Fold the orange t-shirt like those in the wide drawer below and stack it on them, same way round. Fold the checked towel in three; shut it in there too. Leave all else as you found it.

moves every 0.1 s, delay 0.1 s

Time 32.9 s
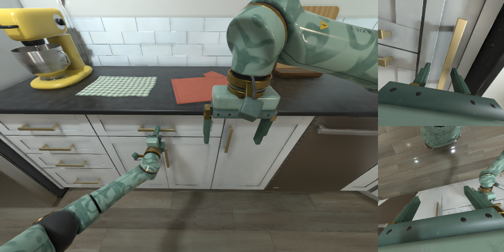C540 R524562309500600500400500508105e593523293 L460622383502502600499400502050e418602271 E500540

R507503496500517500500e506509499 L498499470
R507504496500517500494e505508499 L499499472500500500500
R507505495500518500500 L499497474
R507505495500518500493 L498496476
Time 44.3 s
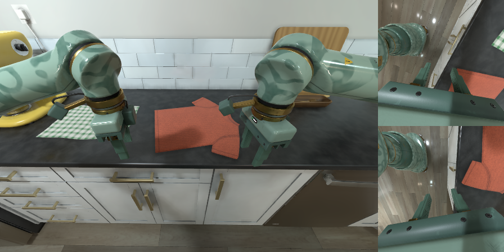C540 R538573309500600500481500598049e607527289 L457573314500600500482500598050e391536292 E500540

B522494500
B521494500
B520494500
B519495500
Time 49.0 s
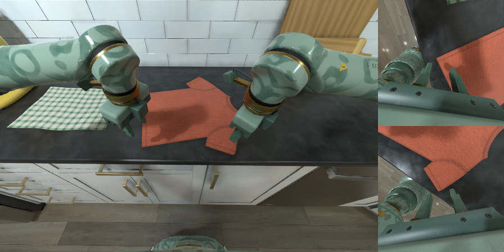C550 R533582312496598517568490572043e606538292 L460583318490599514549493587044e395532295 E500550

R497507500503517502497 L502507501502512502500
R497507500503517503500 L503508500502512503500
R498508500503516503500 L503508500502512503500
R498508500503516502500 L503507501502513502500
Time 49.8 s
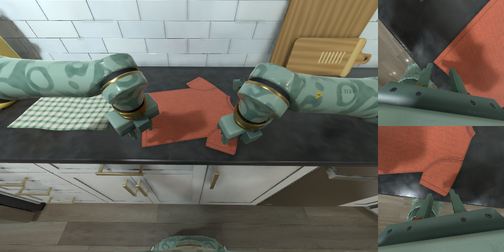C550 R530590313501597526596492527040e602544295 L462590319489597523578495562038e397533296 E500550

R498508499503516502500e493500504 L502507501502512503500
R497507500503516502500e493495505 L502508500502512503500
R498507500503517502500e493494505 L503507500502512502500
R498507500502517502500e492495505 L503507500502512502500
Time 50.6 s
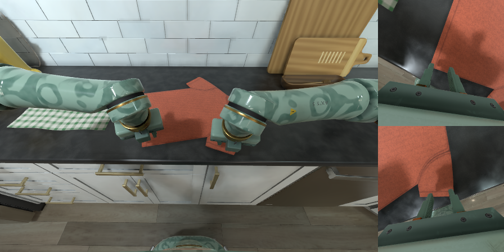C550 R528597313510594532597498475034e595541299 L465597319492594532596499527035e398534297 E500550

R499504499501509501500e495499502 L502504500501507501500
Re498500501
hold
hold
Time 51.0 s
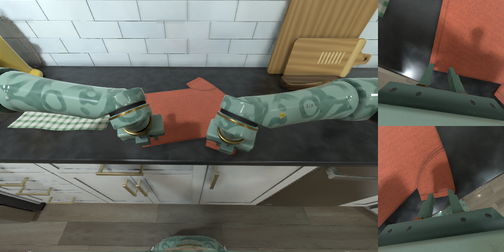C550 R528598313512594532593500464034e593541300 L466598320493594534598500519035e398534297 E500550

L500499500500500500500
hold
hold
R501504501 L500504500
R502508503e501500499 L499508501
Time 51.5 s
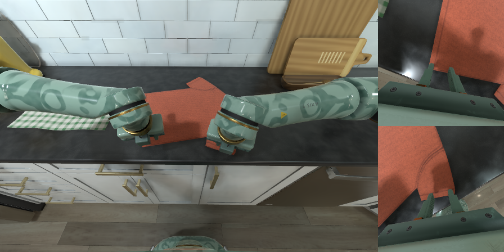C550 R528598313512594532593500464034e593542300 L465598320493594534598500519035e398535297 E500550

R502510503e500497500 L499509502
R501509502e500498500 L499509502
R501506501e500499500 L500507501
R500504500e500498500 L501504500
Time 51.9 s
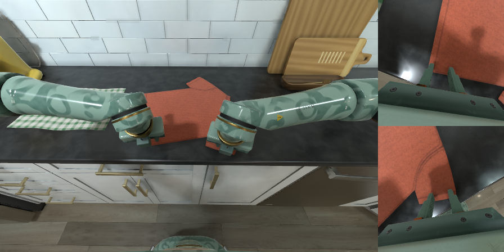C550 R529603314512594532593500464034e594541300 L465603321493594534598500519035e398537297 E500550

R500504500e498496501 L500504500
R500504500e499497501 L500504500
Re500499500
hold
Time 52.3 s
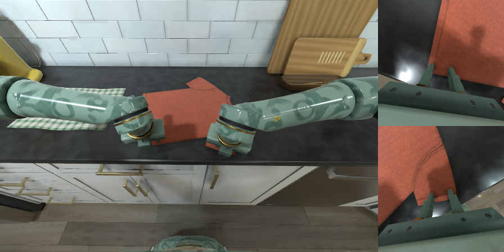C550 R529604314512594532593500464034e593539300 L465604321493594534598500519035e399538298 E500550

hold
hold
R500503500 L500502500
L500503500
hold
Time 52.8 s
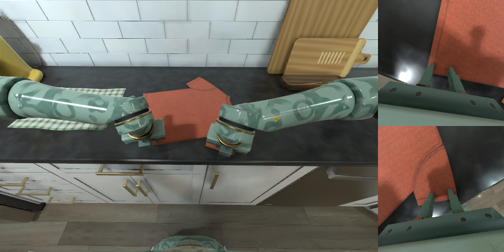C550 R529604315512594532593500464034e593540300 L465605321493594534598500519035e399538298 E500550

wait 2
R500503500500500500497 L500503500500500500496
hold
R501503500500500500497
hold
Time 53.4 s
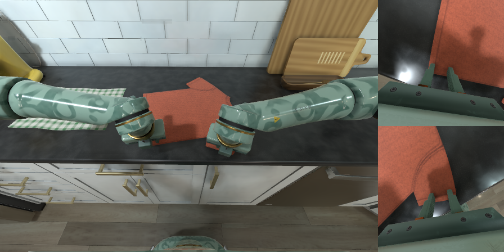C550 R529604315512594532593500464029e593540300 L465605321493594534598500519031e399538298 E500550

hold
L500503500499500500500
hold
hold
R500503500499500500503
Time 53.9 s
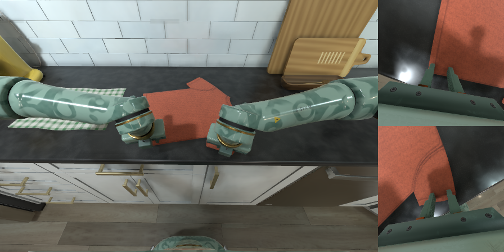C550 R529604315512594533593500464029e593540300 L465605321493594534598500519031e399538298 E500550

hold
R501503500500500500497
hold
hold
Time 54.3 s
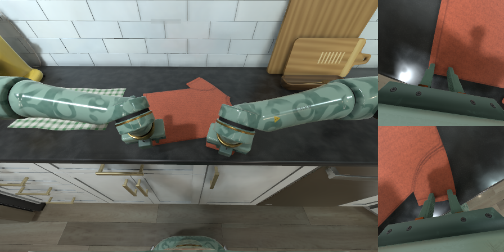C550 R529604315512594532593500464029e593540300 L465605321493594534598500519031e399538298 E500550

hold
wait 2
R500503500499500500503
hold
R501503500500500500497
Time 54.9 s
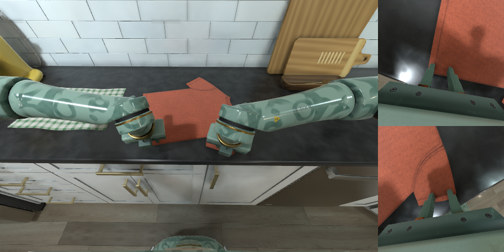C550 R529604315512594532593500464029e593540300 L465605321493594534598500519031e399538298 E500550

hold
hold
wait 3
R500503500499500500503
hold
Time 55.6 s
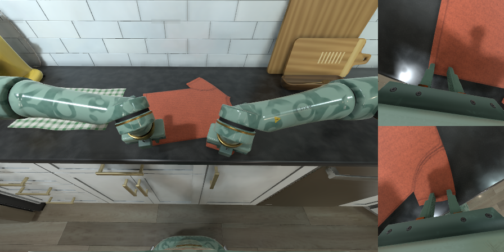C550 R529604315512594532593500464030e593540300 L465605321493594534598500519031e399538298 E500550

hold
R501503499500500500497
hold
hold
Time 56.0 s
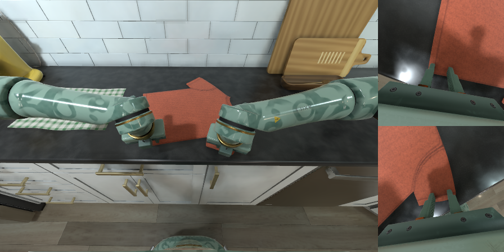C550 R529604315512594532593500464029e593540300 L465605321493594534598500519031e399538298 E500550

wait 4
R501503500499500500503
hold
hold
R500503500500500500497
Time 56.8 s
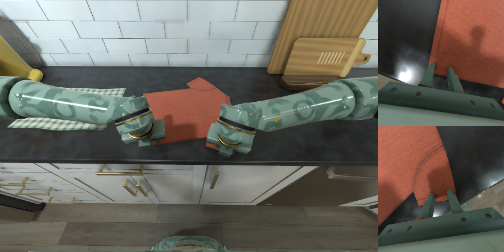C550 R529604315512594532593500464032e593540300 L465605321493594534598500519031e399538298 E500550

hold
hold
hold
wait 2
R501503500500500500503
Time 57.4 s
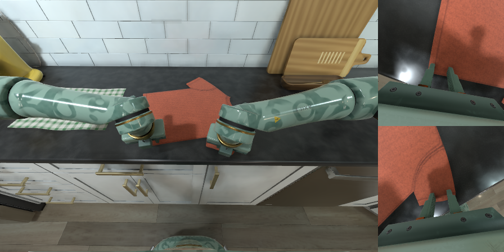C550 R529604315512594532593500464030e593540300 L465605321493594534598500519031e399538298 E500550

hold
R501503500499500500497
hold
hold
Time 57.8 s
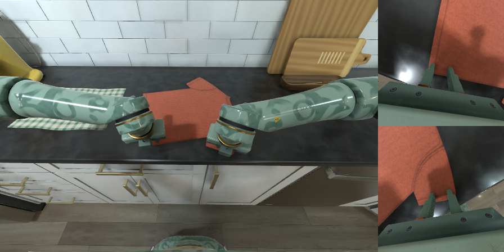C550 R529604315512594532593500464029e593540300 L465605321493594534598500519031e399538298 E500550

hold
hold
R500503500500500500497 L500503500500500500495
L501503500
hold
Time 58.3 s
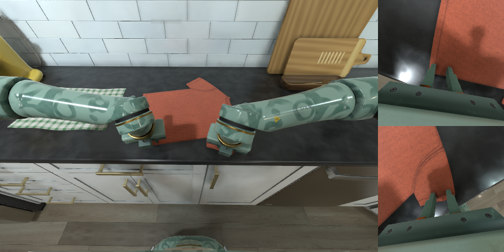C550 R529604315512594532593500464026e593540300 L466605321493594534598500519026e399538298 E500550

hold
R501503500500500500496 L500503500499500500496
hold
L501503500
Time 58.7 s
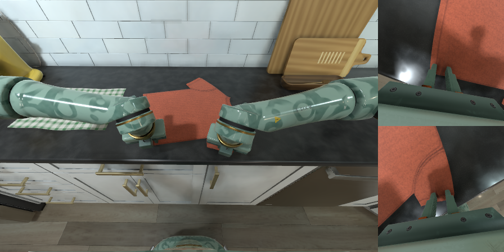C550 R529604315512594533593501464022e593540300 L466605321493594534598500519022e399538298 E500550

hold
R501503500499500500496 L500503500500500500496
L500503500
R500503500500501500497 L501503500500500500497
hold
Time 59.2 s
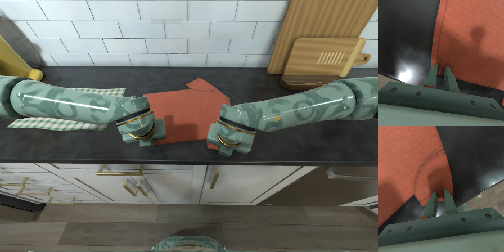C550 R529604315512594532593501464015e593540300 L466605321493594534598500519016e400538298 E500550

hold
hold
R501503500499500500497 L500503500500500499497
hold
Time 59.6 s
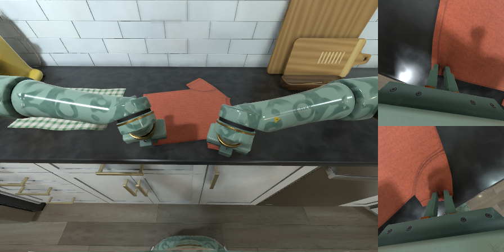C550 R529604315512594532593501464013e593540300 L466605321493594534598500519013e399538298 E500550

L500503500499500500500
hold
R500503500500500500497 L501503500500500500497
L501503500500500500497
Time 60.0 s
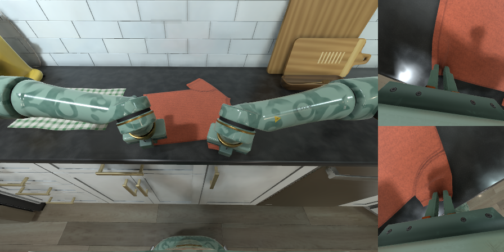C550 R529604315512594532593501464010e593540300 L466605321493594534598500519010e400538298 E500550

R501503500500500499497 L500503500500500500497
hold
R500503500499500500505 L500503500499500500505
hold
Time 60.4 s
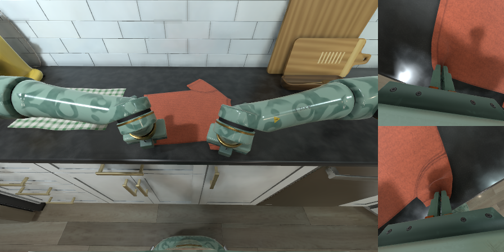C550 R529604315512594532593500464009e593540300 L466605321493594534598500519010e400538298 E500550

hold
R501503499 L500503500500500500497
hold
L500503500500500500505
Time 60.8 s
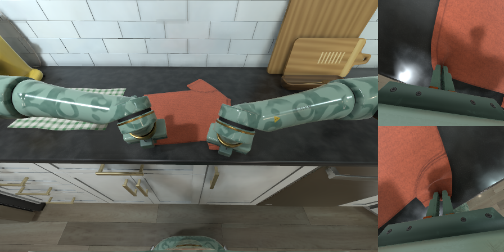C550 R529604315512594532593500464009e593540300 L467605321493594534598500519005e400538299 E500550

hold
hold
R501503500500500500497 L500503499499500500497
hold
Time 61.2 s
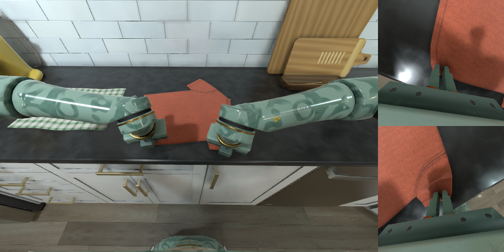C550 R529604315512594532593501464007e593540300 L467605321493594534598500519005e400538298 E500550

L500503500500500500503
R501503500499500500503
R501503500499500500495 L500503500500500500495
L501503500
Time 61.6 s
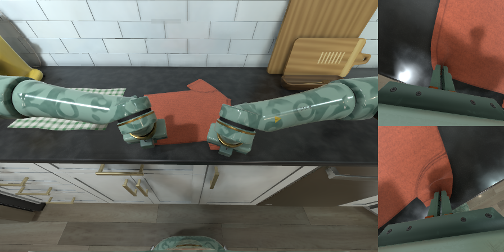C550 R529604315512594532593501464005e593540300 L467605321493594534598500519004e400538299 E500550

hold
hold
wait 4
R500501498 L500501499499500500500
R501498496 L500498498
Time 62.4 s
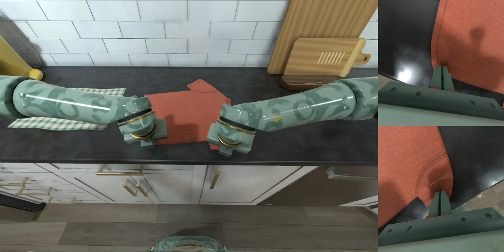C550 R529604314512594532593501464003e593540300 L467605321493594534598500519003e400538299 E500550

R501495496499500500500 L500496497499500500500
R500493495 L500494497
R500493495499500500500 L500494497499500500500
R500494495 L500494497
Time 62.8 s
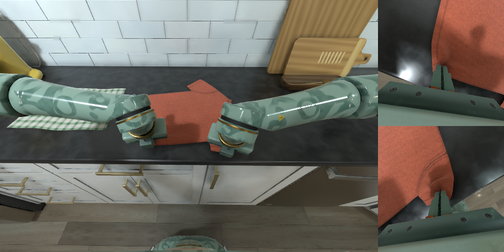C550 R529602312512594531593500464003e594538300 L467602320493594532598500519003e400537298 E500550

R500494492498501501500 L500496495498501500500
R500495488497501501500 L500497491497502499500
R499495486497501501500 L500497490496503499500
R499495486497502501500 L500498490496502500500
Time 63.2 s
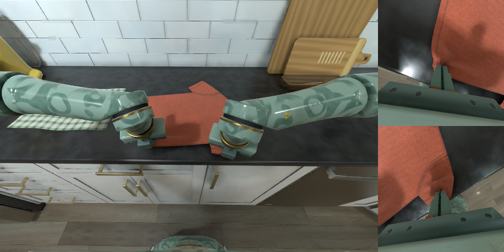C550 R529599308511596527593500463003e594538300 L467601317495596529599500516003e398536298 E500550

R500495487496502502500 L501498491497502500500
R500496486496501502500 L501498490497503499500
R499496486497501501500 L500498490496502499500
R499495486497501501500 L500498490496502500500
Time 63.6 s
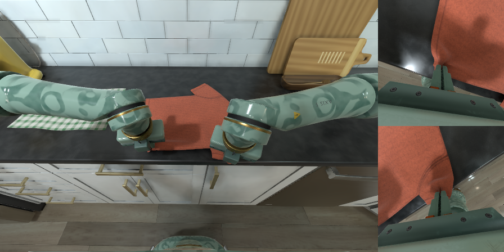C550 R528597302509597522592500461003e595538299 L467600313497597524599500513003e397536297 E500550

R499495487496502501500 L500498491496502500500
R500495486496502501500 L501498490496502500500
R499495486497501502500 L500498490497503500500
R499495486497501502500 L500497490497503499500
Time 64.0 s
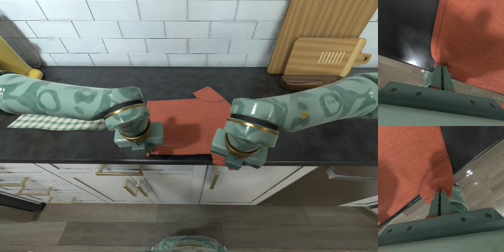C550 R528595296507598517591500459003e595538299 L467599308498598518600501509003e397536297 E500550

R499495487497502501500 L500497491496502499500
R500496488497502501500 L500498491496502500500
R500498492 L500499494
R500499497499500500500
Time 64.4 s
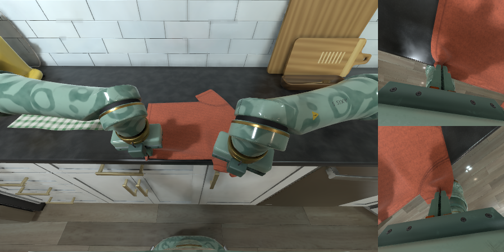C550 R528594291506599513590500457003e595539299 L467598305499599514600500507003e396536296 E500550

hold
hold
hold
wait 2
R500494504497497502500 L500497502497501500500
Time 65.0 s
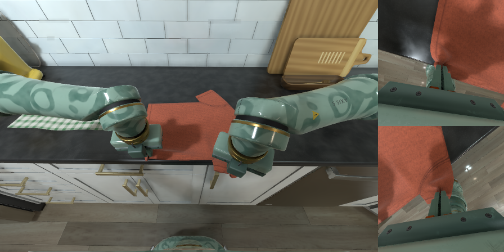C550 R528593291506599513590500457003e595539299 L467598305499599514600500507003e396536296 E500550

R500488509495494502500 L500495505495501499500
R500487511494494502500 L500495506494500499500
R500487511494494502500 L499495506494500500500
R500486511495493502500 L500495506494501500500
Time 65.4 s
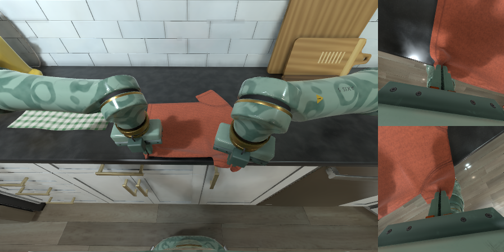C550 R528589295503600505594499465003e599537297 L467597307500600506600500506003e396535296 E500550

R500487511495493502500 L500494505494501500500
R500487511494494502500 L500494505494500500500
R500487511494494502500 L500495506494500499500
R501490514494492502500 L499496507494501499500
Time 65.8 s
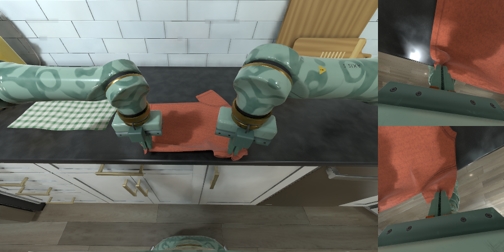C550 R528583300499600497597500475003e600534296 L467594310500600497600500505003e397534297 E500550

R501493517494491501500 L499498507493501499500
R500495517495491500500 L500499507493500500500
R500495518495491500500 L500499507494500500500
R500495518494491501500 L500498506494500500500
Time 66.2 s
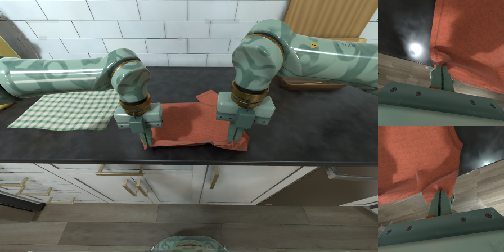C550 R528580307499599487599499488003e598531297 L467594313501599486600500505003e399534298 E500550

R500495517494491501500 L500498506493500500500
R500495517494491500500 L500498507493500499500
R500495518495491500500 L500499507494500499500
R500499519495491500500 L499501506494500500500
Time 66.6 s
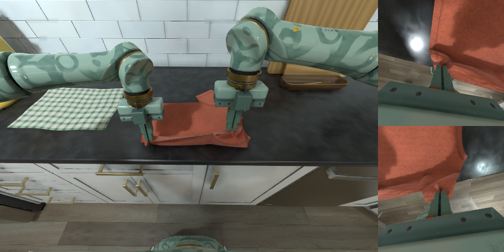C550 R528578316501597477600500502003e593528299 L467593317502597476600500505003e401534299 E500550

R501505518496492499500 L500502506494500500500
R501507518496492499500 L500503506494500500500
R500507519496491499500 L500503506494500500500
R500506519496491499500 L500503506494500500500
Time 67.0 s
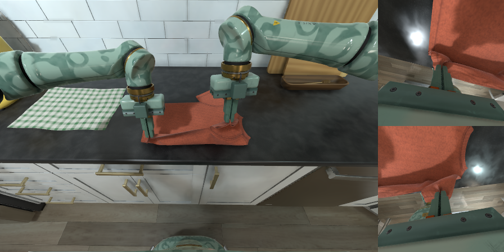C550 R528580324505595470599500515003e585526302 L467594320502594467600500505003e405535301 E500550

R500506519497492499500 L500503506494500499500
R500507519497492500500 L500503506494500499500
R500507518496491499500 L500503506495500500500
R500509516496492499500 L500503505495500500500
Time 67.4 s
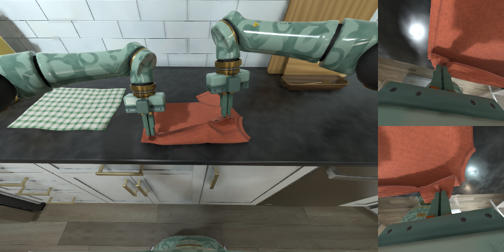C550 R528583333510593465596500527003e575525305 L467596323502591458600500505003e409536303 E500550

R500512513497493499500 L500504503496501500500
R500513511498493498500 L500504502496501500500
R500513511498493498500 L500503502496500500500
R500514511498493499500 L500503503497500500500
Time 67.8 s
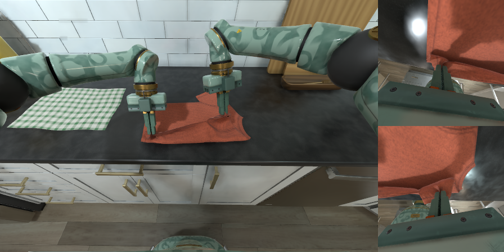C550 R528588339516591462593500538003e566528307 L467597324502587452600500505003e413537304 E500550

R500514511497493499500 L500503503497500500500
R501514511497493498500 L501503503496500500500
R500513510498493498500 L500504503496500500500
R500507506
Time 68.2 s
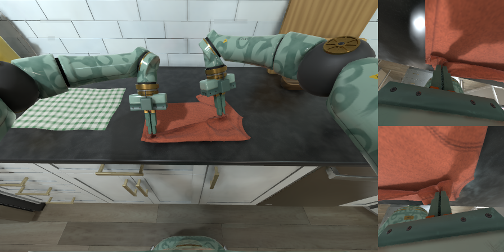C550 R528595344522589459588500547003e555533308 L467599326502585447600500505003e416538305 E500550

R500501502500498500500
R501499500
hold
hold
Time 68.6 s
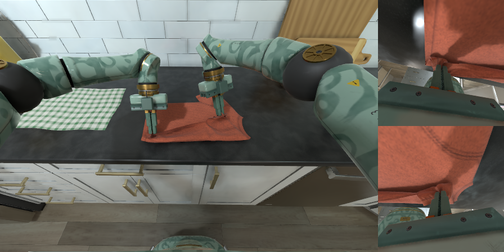C550 R528596345523588459587500550003e553533308 L467599326502584446600500505003e416538305 E500550

R500500496497500498500 L500499497496500500500
R500499492494501496500 L500498493493500499500
R500499492493501496500 L499498492492501499500
R500499492493501496500 L499498493492501500500
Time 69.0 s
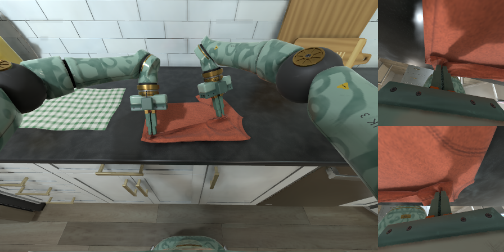C550 R528596343526584453587500549003e549535307 L467599324503579439600500505003e418539305 E500550

R501500491493500496500 L500498494492500500500
R501500491493500496500 L500498493493500500500
R500499491493501496500 L499498493493500500500
R499499492494501496500 L499498493492500500500
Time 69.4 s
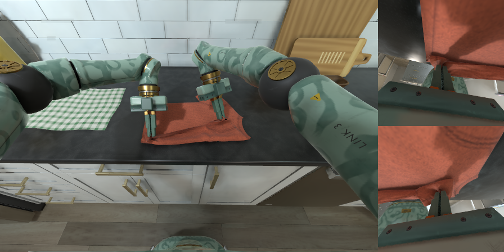C550 R528596339530576443588500547003e541539306 L466598321503570429600500505003e420540306 E500550

R500499492494500496500 L499498493492500499500
R501499493495500497500 L500497494493500499500
R500499495 L500498496
hold
